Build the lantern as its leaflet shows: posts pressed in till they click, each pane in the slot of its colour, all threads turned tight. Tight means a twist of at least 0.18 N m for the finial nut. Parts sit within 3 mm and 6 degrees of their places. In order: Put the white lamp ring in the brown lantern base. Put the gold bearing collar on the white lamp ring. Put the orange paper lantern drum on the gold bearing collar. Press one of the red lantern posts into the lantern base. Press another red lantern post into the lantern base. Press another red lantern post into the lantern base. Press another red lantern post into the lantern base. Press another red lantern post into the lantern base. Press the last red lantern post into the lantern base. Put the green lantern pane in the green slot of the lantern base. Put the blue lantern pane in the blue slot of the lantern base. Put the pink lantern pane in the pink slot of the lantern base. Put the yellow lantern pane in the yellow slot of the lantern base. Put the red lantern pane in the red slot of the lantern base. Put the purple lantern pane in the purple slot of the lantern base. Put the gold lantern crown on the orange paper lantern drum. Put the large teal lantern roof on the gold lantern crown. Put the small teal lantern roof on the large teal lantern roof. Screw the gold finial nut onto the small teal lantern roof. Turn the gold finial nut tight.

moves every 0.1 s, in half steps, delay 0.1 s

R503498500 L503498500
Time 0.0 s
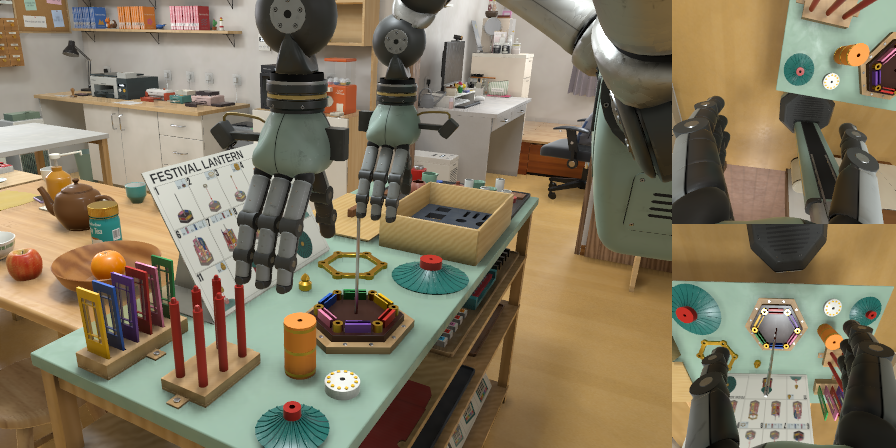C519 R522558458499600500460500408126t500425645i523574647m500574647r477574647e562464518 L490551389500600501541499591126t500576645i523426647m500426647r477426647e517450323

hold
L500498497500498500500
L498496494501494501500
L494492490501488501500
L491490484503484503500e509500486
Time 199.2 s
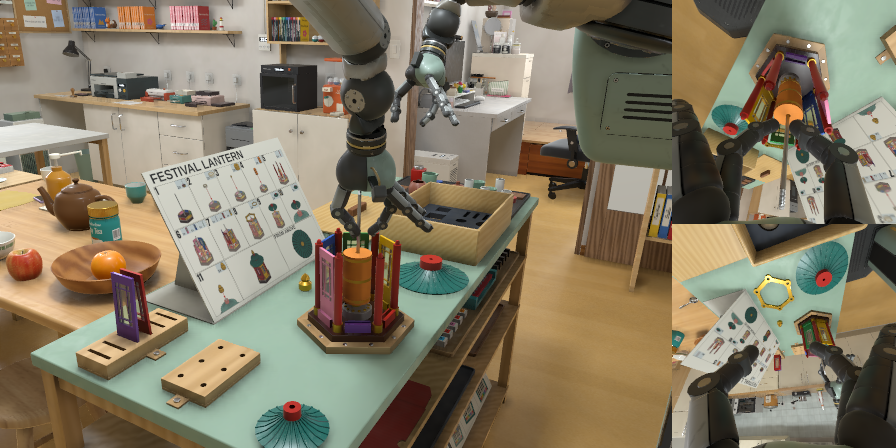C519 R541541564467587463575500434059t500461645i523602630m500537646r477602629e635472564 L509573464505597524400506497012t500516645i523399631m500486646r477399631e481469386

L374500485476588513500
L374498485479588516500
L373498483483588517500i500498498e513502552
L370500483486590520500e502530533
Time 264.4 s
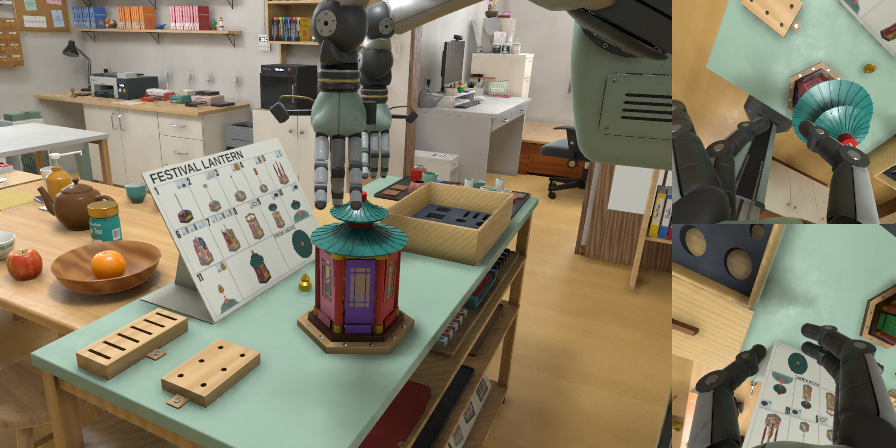C519 R520569555500600500501500400040t500470645i523528646m500528647r477599632e588466558 L500554445501600498499502600033t500526644i523397629m500476647r477397629e485451380

R503500497501498501500 L453536388e498528385
R500500494501496501500 L453536388e505534390
R493504487500488500500 L454532395e512532402
R484514479500478500500e473518493 L459530405e515534414
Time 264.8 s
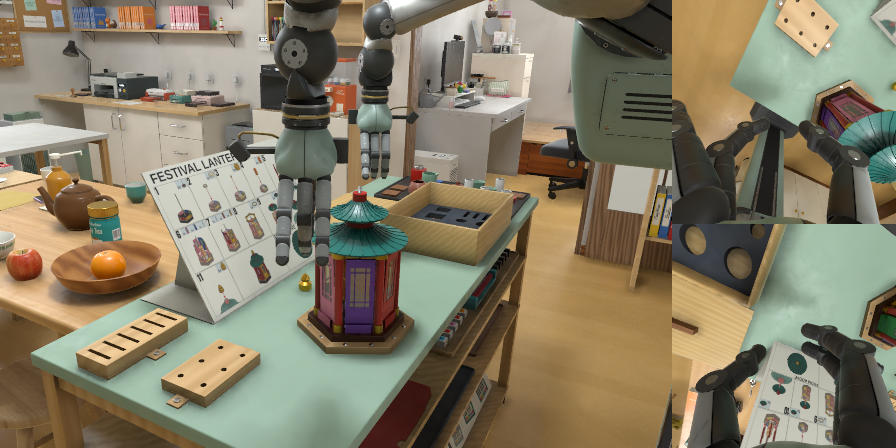C519 R520569554499600500502500400040t500470645i523528646m500528647r477599632e588466558 L489562420500600501499499600033t500526644i523397629m500476647r477397629e486457354

R473526465500462500500e460526489 L467524425e514542429
R460538449500442500500 L477518443e511538446
R448548436500424500500e424528466 L486510463
R439556425499410501500e415542458 L493506479
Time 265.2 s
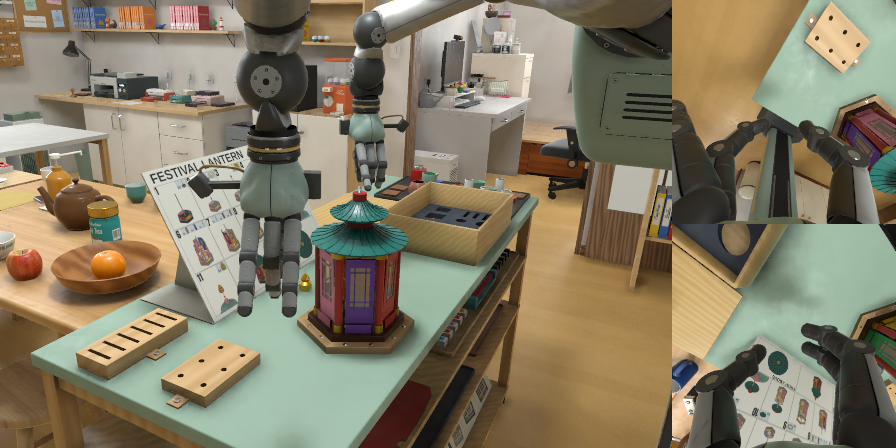C519 R514575547500600500531500405040t500470645i523528646m500528647r477599632e580470555 L482568403500600501499499600033t500526644i523397629m500476647r477397629e490466336

R433564417499402501500e408540445 L497502492
R429566413499398501500e406540435
R430564414499398501500e414548431
R435560418500404503500
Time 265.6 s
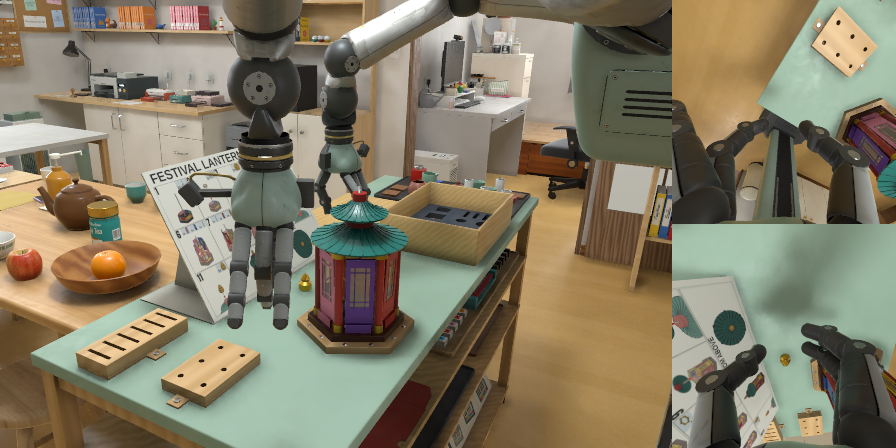C519 R499588529501600500586499449040t500470645i523528646m500528647r477599632e562478543 L480569400500600500499500600033t500526644i523397629m500476647r477397629e490466334

R442554425500414503500e433548425
R452544438500426503500e447546434
R467540456499446501500e463544446
R482540476499468501500e476544462
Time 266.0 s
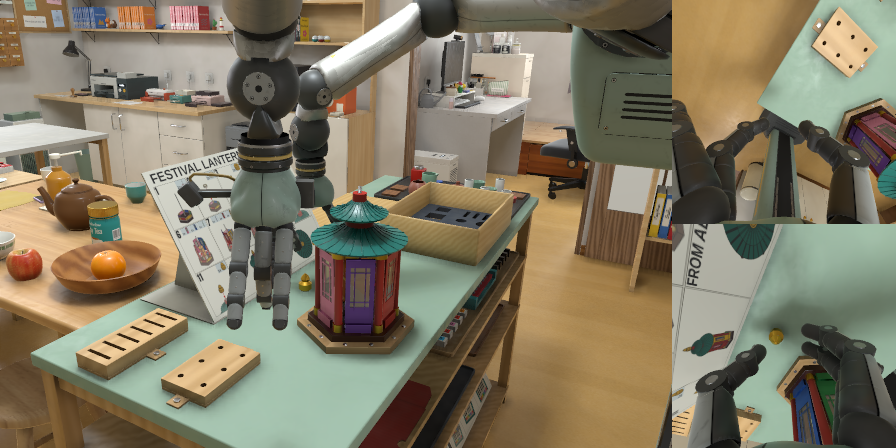C519 R486601512500600500599500512040t500470645i523528646m500528647r477599632e548488528 L480569400500600500499500600033t500526644i523397629m500476647r477397629e490467334

R494532492501486501500e487534476
R501518499501496501500
R503508500
hold
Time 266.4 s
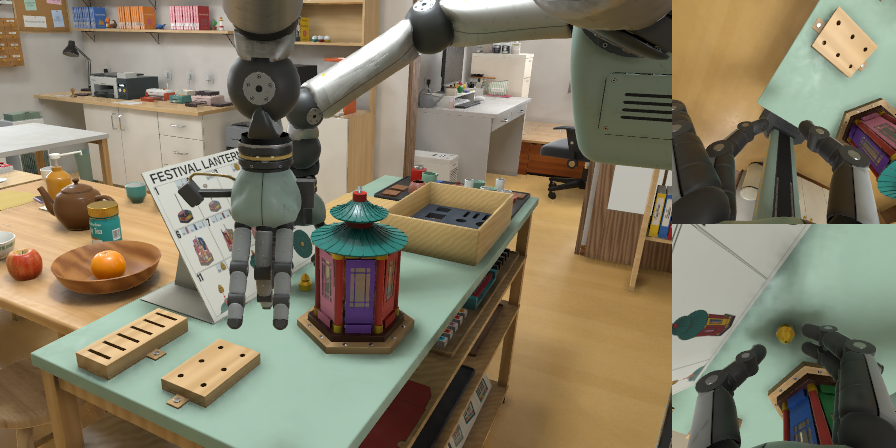C519 R483608508501600500596499527040t500470645i523528646m500528647r477599632e545494522 L480569400500600500499500600033t500526644i523397629m500476647r477397629e490467334

hold
hold
hold
R504498501
R506498503 L504498504
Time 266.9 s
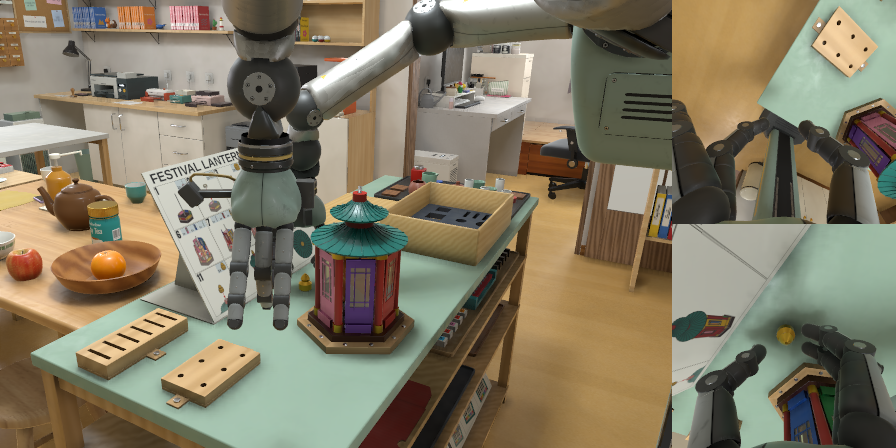C519 R483608508500600500596500527040t500470645i523528646m500528647r477599632e545494522 L480569400500600500499500600033t500526644i523397629m500476647r477397629e490467334

hold
hold
hold
R503510497
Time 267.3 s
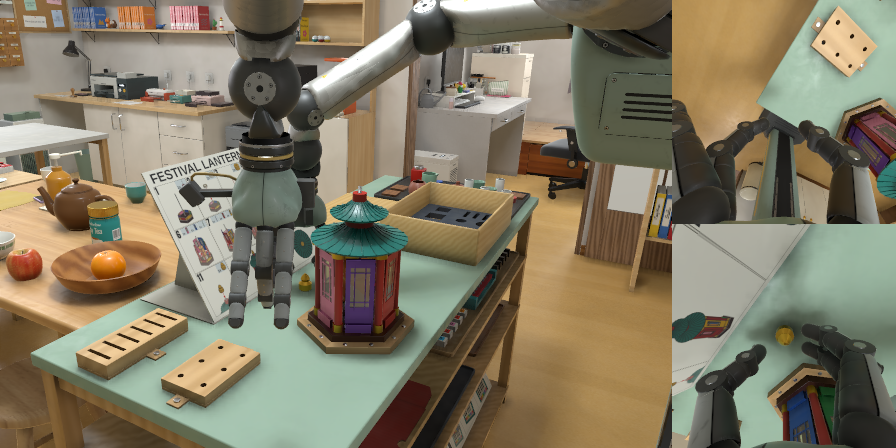C519 R483608509500600500596500527040t500470645i523528646m500528647r477599632e545494522 L481569401500600500499500600033t500526644i523397629m500476647r477397629e490467334

R504522493
R507534493
R506540494
R506534497
